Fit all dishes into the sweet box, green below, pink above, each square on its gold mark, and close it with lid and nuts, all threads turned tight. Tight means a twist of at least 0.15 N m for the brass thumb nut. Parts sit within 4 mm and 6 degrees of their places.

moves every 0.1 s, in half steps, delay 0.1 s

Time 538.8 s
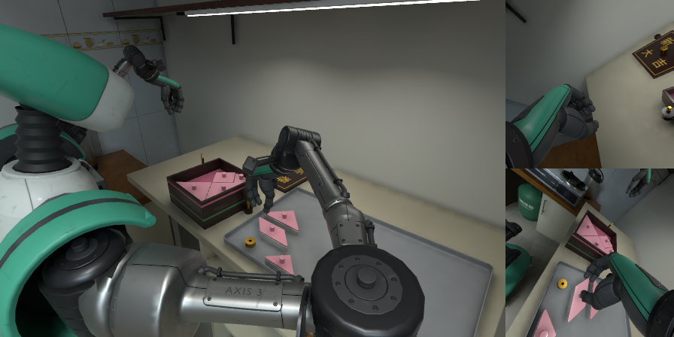C526 R506601397500600502439499580024t515527624i524566625m507566625r490540566l478539560e527562299 L427570511500600500441500419018t515470624i521437625m504437625r488436621l472435609e354575462

R549560405497478499500
R534544432497484499500
R522528457498490501500
R510514481498494501500
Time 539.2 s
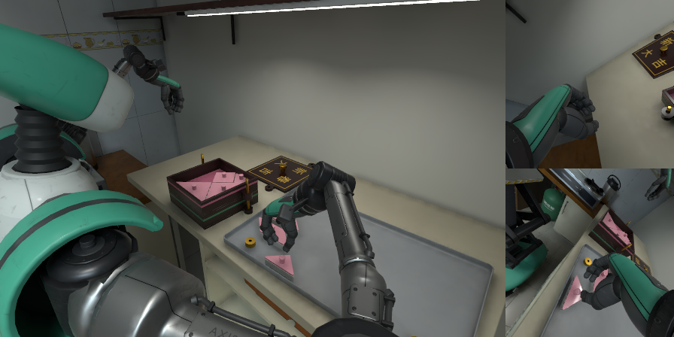C526 R515612379500600501429499571024t515527624i524566625m507566625r490540566l478539560e522567282 L427570511500600500441500419018t515470624i521437625m504437625r488436621l472435609e354575462

hold
hold
R500500500
hold
hold
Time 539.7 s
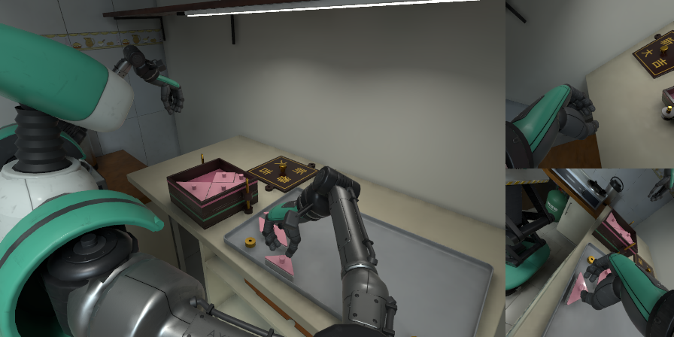C526 R515613378500600500428499569024t515527624i524566625m507566625r490540566l478539560e522567281 L427570511500600500441500419018t515470624i521437625m504437625r488436621l472435609e354575462

hold
hold
R500500500
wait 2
R503506501
R504514502499500498500
R504526502
R501532502t500503500i500499500m500497500
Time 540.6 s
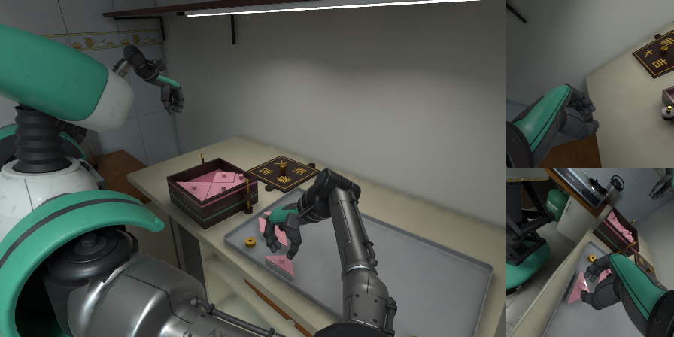C526 R516615378500600500428500569024t515527624i524566625m507566625r490540566l478539560e522568282 L427570511500600500441500419018t515470624i521437625m504437625r488436621l472435609e354575462

R500528500t500505500i500496500m500495500
R499518498m500495500e500496500
R500508500t500504500i500496500m500495500
R500502500t500504500i500496500m500495500
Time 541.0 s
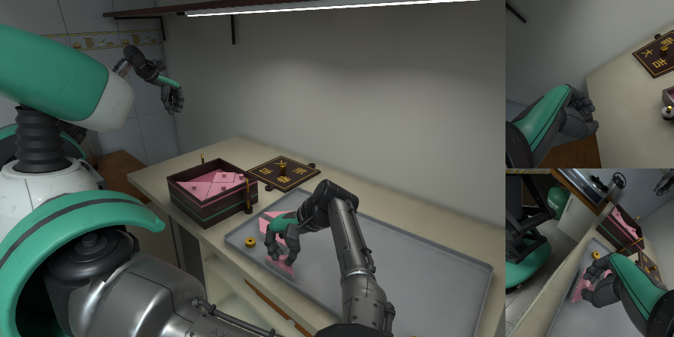C526 R516620378500600500428500569015t515532624i524562625m507561625r490540566l478539560e522568282 L427570511500600500441500419018t515470624i521437625m504437625r488436621l472435609e354575462

Rt500504500i500496500m500495500
Rt500504500i500496500m500495500
Rt500505500i500496500m500494500
Rt500501499i499500500m500499499
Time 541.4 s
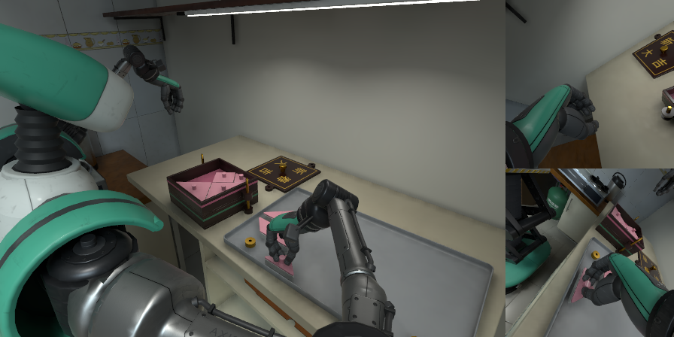C526 R516620378500600500428500569007t515535625i524558625m507555626r490540566l478539560e522568282 L427570511500600500441500419018t515470624i521437625m504437625r488436621l472435609e354575462

Rt500506498i499499499m499498498r500500499l500500499
Rt501508497i499498499m499497498r500500497l501500497
hold
Ri499497499r500500497l501500497
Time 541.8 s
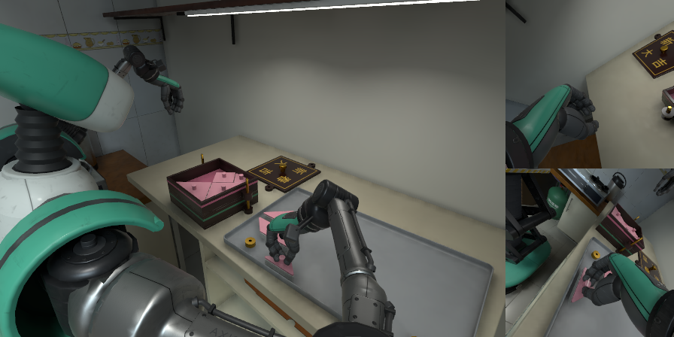C526 R516620378500600500428500569006t515536624i524558625m506555625r490540564l479539558e522568282 L427570511500600500441500419018t515470624i521437625m504437625r488436621l472435609e354575462

Rr500500497l500500498 L500496500
Rm500498499r500500497l500500498 L500482500
Rr500500497l500500498 L500468500
R500498500 L500478500
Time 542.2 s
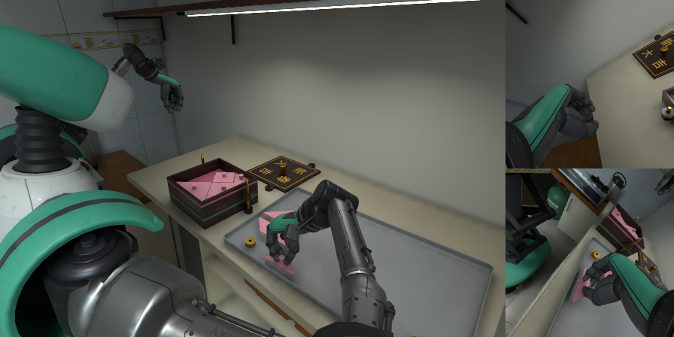C526 R516620378500600500428500569005t515536624i523558625m506555625r490540561l479539555e522568282 L427568511500600500441500419018t515470624i521437625m504437625r488436621l472435609e355575462

R498490501r500501498l500501498 L500500500500502500500
R496468505500502500500 L500520500
R491444512500506500500 L500526500
R477422532500520500500t500506499i500496499r499501499l500501499 L499518498
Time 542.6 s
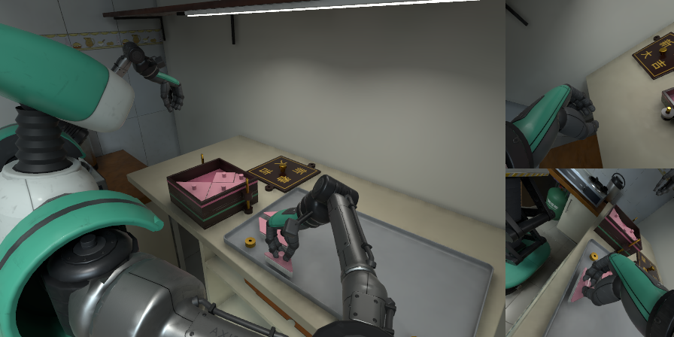C526 R515614379500600500429500571005t515536624i523558625m506555625r490541559l478540553e522567282 L427569511500600500440500420018t515470624i521437625m504437625r488436621l472435609e355575462

R459410554500534500500
R440406581500548500500
R426412600500560500500e521454576
R416432611500566500500
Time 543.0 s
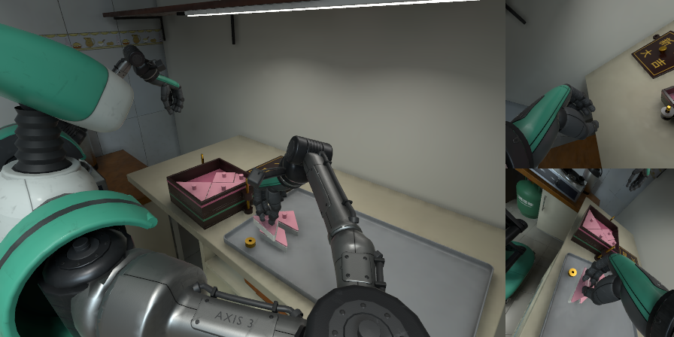C526 R506598392500600499450501587005t515536624i524558625m506555625r490542558l478541552e525563288 L427570511500600500440500420018t515470624i521437625m504437625r488436621l472435609e354575462

R414454615502570499500
R412476616502570499500 L498500501
R412490616502570499500e482438649
R415498616502570499500e460436658
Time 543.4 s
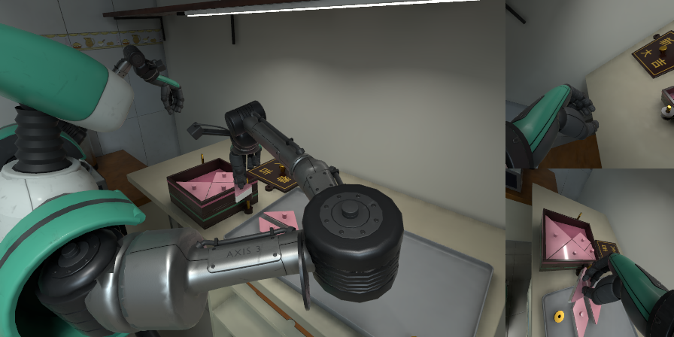C526 R487589419500600499504501600005t515536624i524558625m506555625r490542558l478541552e527549320 L427570511500600500441500420018t515470624i521437625m504437625r488436621l472435609e354575462

R415500616503570498500e434444665
R415502616503572498500e411454662
R416506614502570499500e388468658
R422520605502564499500e380490639
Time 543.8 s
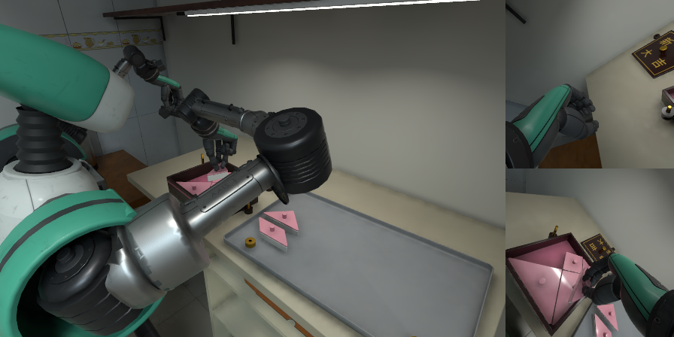C526 R472590441499600499547501589005t515536624i524558625m506555625r490542558l478541552e516540346 L427570511500600500441500420018t515470624i521437625m504437625r488436621l472435609e354575462

R432532590501554497500e393530618
R454534564501540497500e423552582
R472524539502526499500e449550552
R489514518
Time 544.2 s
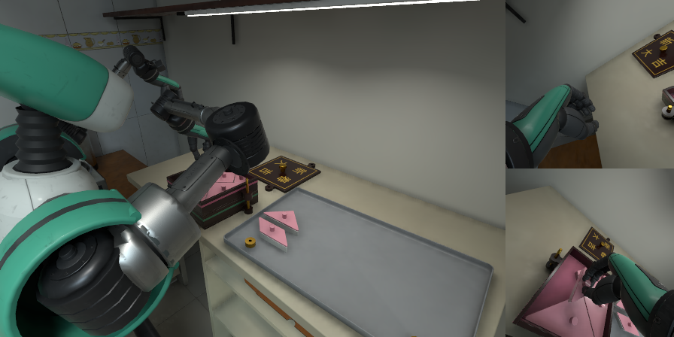C526 R460595458500600499574501567005t515536624i524558625m506555625r490542558l478541552e495544371 L426570511500600500440500420018t515470624i521437625m504437625r488436621l472435609e354575462

R496506505502504499500
hold
hold
hold
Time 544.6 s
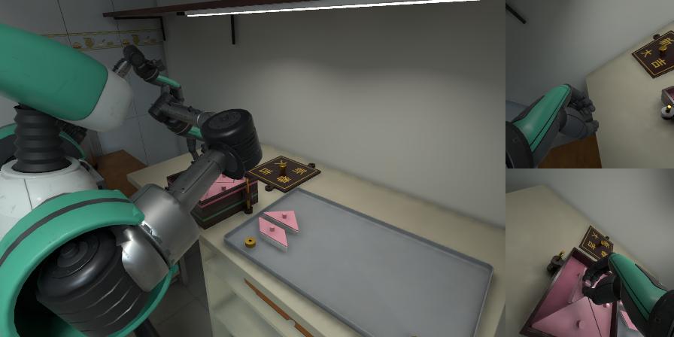C526 R459597459500600500576500565005t515536624i524558625m506555625r490542558l478541552e492548374 L427570511500600500440500420018t515470624i521437625m504437625r488436621l472435609e354575462

hold
R501506497505500501500
R501516495509500504500
R501522495t499506498m500499500r500501499
R501520497
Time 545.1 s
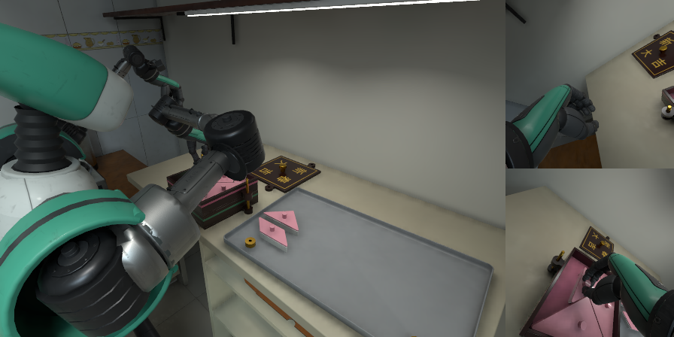C526 R459598459499600503576499565005t515536624i524558625m506555625r490542558l478541552e494548373 L427570511500600500440500420018t515470624i521437625m504437625r488436621l472435609e354575462

R497520499
R499520498e505520501
R502520496e506526503
R505520493e512526497
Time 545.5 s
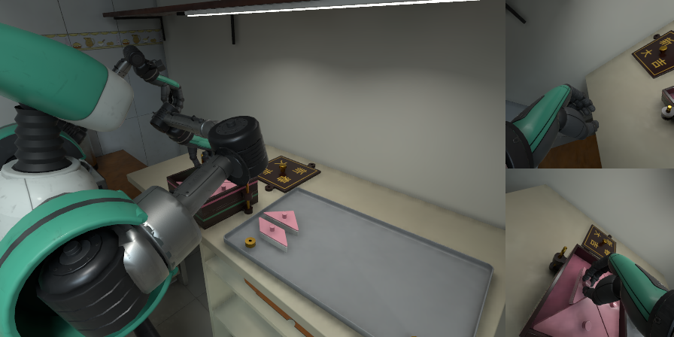C526 R459603459499600504576498565005t514537624i524558625m506555626r490543557l478541552e495551374 L426570511500600500441500420018t515470624i521437625m504437625r488436621l472435609e354575462

R505516493
R505516493
R502510496
hold
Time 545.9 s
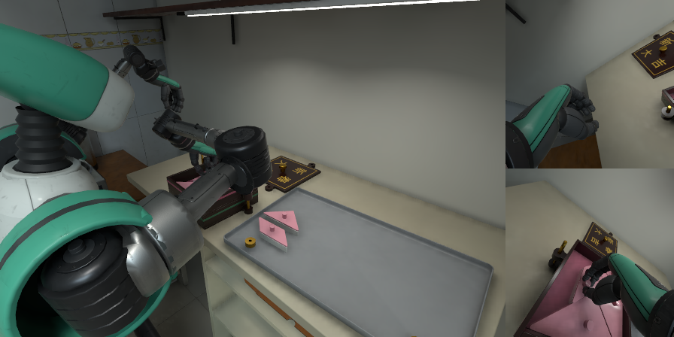C526 R460607458499600504576498565005t514537624i524558625m506555626r490543557l478541552e497555373 L427570511500600500440500420018t515470624i521437625m504437625r488436621l472435609e354575462

Rt501505498i499496498m500497498
hold
hold
Rm500499499
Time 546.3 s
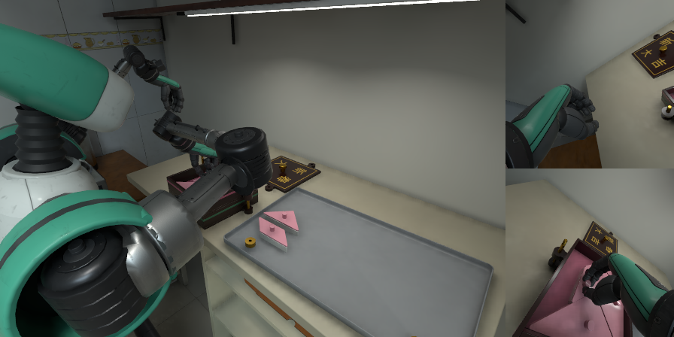C526 R460607458499600504576498565005t514536624i524558625m506555625r490543557l478541552e497555373 L427570511500600500440500420018t515470624i521437625m504437625r488436621l472435609e354575462

hold
hold
R499502498
R499506498499502498500t501504499i499497499m500499500
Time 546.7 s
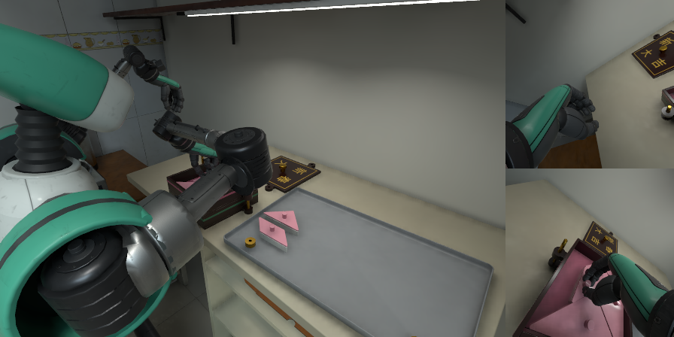C526 R460607457499600504576498565005t514536624i524558625m506555625r490543557l478541552e497555373 L427570511500600500440500420018t515470624i521437625m504437625r488436621l472435609e354575462

Rt500501500i500499500
R500502500t500499500i500501500m500501500
Rt500499500i500501500m500502500
Rt500498500i500502500m500502500
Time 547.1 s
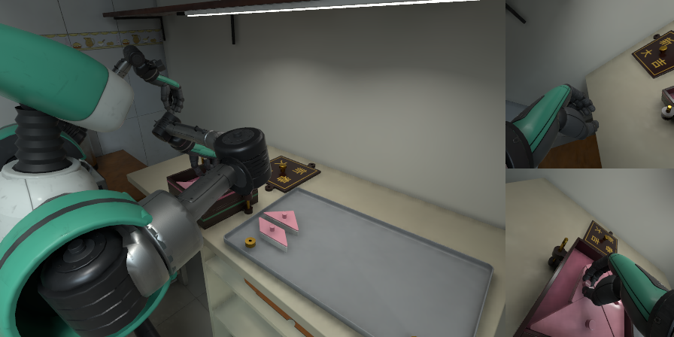C526 R460608457499600504577498564006t514536624i524559625m506555625r490543557l478541552e496556374 L427570511500600500440500420018t515470624i521437625m504437625r488436621l472435609e354575462

Rt500497500i500502500m500503500
Rt499496500i500503500m500503500
Rt499496500
Rt500496500i500500499
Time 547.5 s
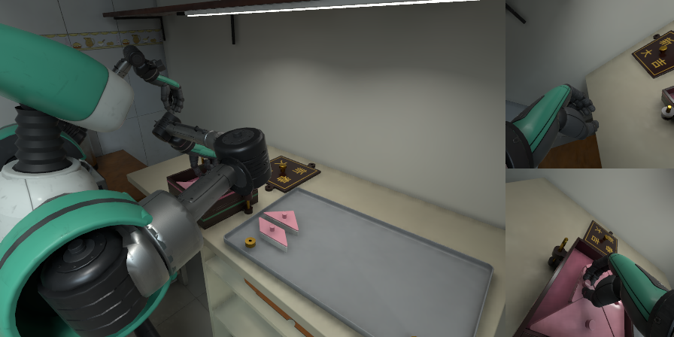C526 R460608457499600504577498564013t514533624i524562625m506559625r490543557l478541552e496556374 L427570511500600500440500420018t515470624i521437625m504437625r488436621l472435609e354575462

Rt500497500i500498500
R500498500 L500496500
R502488499 L500482500
R505474497t500500501m500501500r500500501l500500501 L502470499
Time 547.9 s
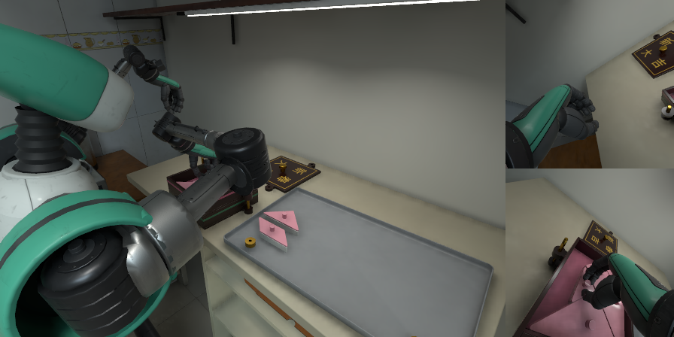C526 R460608457499600504577498564015t514530624i524561625m506560625r490543557l478541552e496556374 L427570511500600500440500420018t515470624i521437625m504437625r488436621l472435609e354575462

R519452489500498500500t500501500i500501500m500503500 L501476497
R536434479500494500500t501499500i500504500m500505500r500500502l500500502 L501494497
R562430464500490500500t501498500i500505500m500505500l501498503e554468450 L499514498
R585440451498488501500t501497500r500497504l501498504e569474432 L500528500
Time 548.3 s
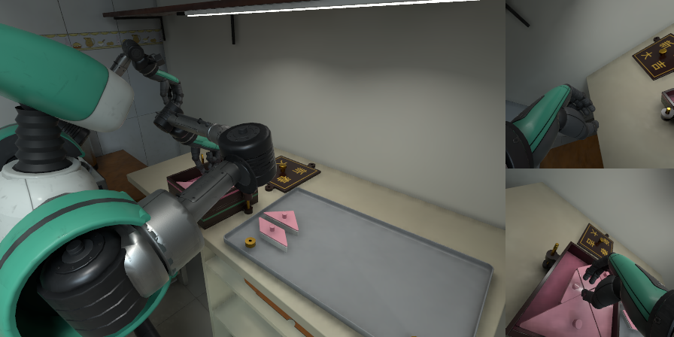C526 R465597454499600504575498566019t514530624i524563625m506564625r490542559l478541554e503551367 L427566511500600500440500420018t515470624i521437625m504437625r488436621l472435609e356574462

R602460441497488499500r500498504l500500503e580490414 L502522499
R611484436497486499500i499501500r500500502l500500503e578504406
R614502434497484499500r500500502e573514398
R614514434496484500500r500500502e563522394 L499500498
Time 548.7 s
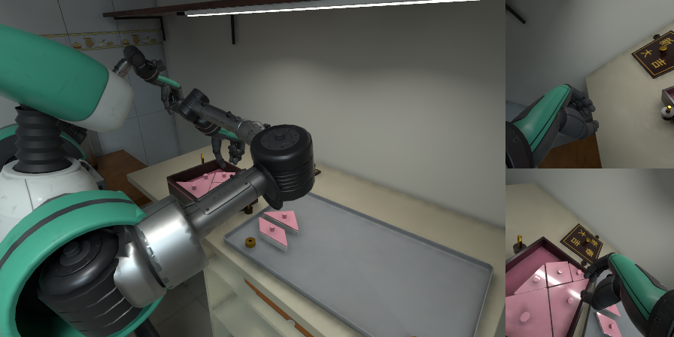C526 R484591443499600503569498572023t515528624i524566625m506566625r490541563l478540557e515550353 L427570511500600500440500420018t515470624i521437625m504437625r488436621l472435609e354575462

R612530435496486500500r500500502l501500501e553532393
R609546437497486499500r500500502e542532393
R599560443497486499500
R583566452500488500500l500499501 L500498500
